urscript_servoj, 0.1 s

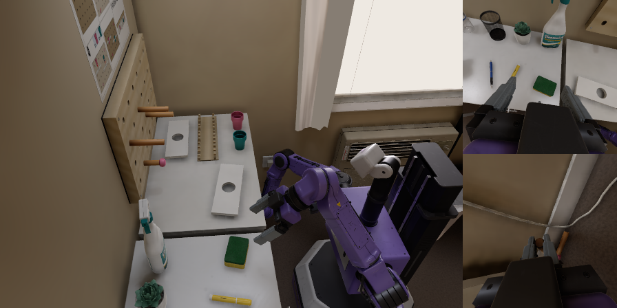R joints 91 48 16 92 26 90 21, 335 -593 163, -10 -88 -47, -47 46 -75, 18. L joints 159 26 76 61 -29 -120 75, 491 185 953, 71 0 -71, 0 -100 0, 94. Torso joints 191. Base. Camera 586 750 1723, -4 -74 -67, -100 6 -2
servoj([1.5857, 0.8464, 0.2827, 1.6015, 0.4455, 1.5793, 0.3694]) # right
rq_move(207) # right
servoj([2.7725, 0.4534, 1.3200, 1.0720, -0.5030, -2.0916, 1.3039]) # left
rq_move(0) # left
set_torso([0.191])
set_base([0.000, 0.000, 0.0000])

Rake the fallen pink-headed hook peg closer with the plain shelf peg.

servoj([1.5072, 0.8376, 0.3688, 1.4879, 0.5874, 1.5452, 0.2902]) # right
rq_move(255) # right
set_base([0.000, 0.000, 0.0005])
